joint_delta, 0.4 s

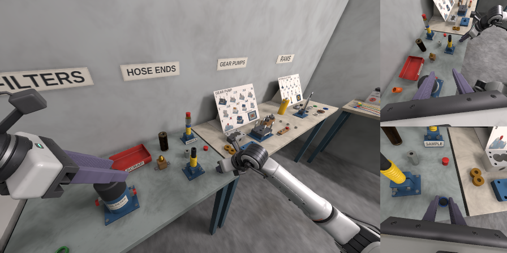R joints 17 40 -21 118 -150 85 30, 516 -277 825, 54 2 -84, 5 -100 0, 31. L joints 73 53 -45 134 -95 86 28, 409 110 1064, 41 -45 -79, -74 -67 0, 56. Torso joints 339. Base. Camera 156 -23 1329, 82 -21 -54, -25 -97 0

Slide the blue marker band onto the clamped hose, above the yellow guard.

R612482495519568607479469 L498501499501499499500500 T501 B500500500
